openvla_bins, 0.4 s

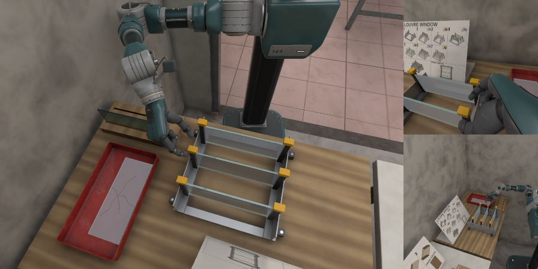R -41 24 632, 67 52 53, -29 84 -46, 26, tips 15 19 124, 16 75 126, 6 44 69, -10 41 60, -22 40 55. Camera 731, -6 -49 -87

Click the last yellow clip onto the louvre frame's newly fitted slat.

114 81 98 128 128 128 75 128 128 128 128 128 128 128 127 131 128 128 129 129 126 130
